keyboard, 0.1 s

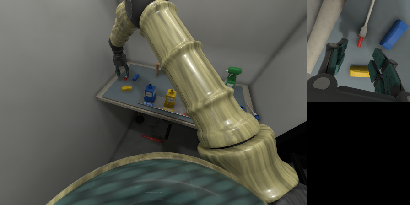R -233 551 758, 0 100 0, 100 0 -4, 56. Camera 643, 0 76 65, 100 0 0

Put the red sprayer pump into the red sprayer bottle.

> f12 x16
